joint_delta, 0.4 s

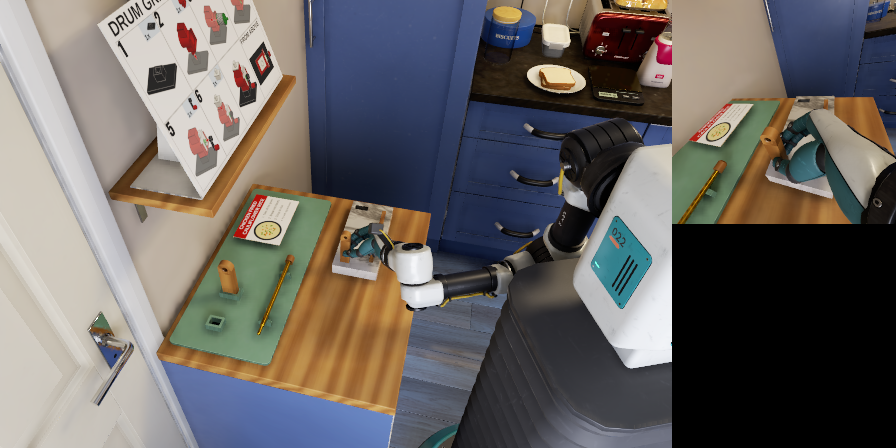R joints -14 10 105 -49 -75 141, 366 -425 70, 69 -32 -65, -40 -91 2, 9, tips 15 35 124, 23 59 125, 6 59 125, -10 43 56, -22 42 51. Torso joints 446. Base. Camera 540 404 979, -12 -70 -70, -99 17 0

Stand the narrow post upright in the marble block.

R499499482495513516491t501512496i499493498m500494497r500499500l500500500 B500500500
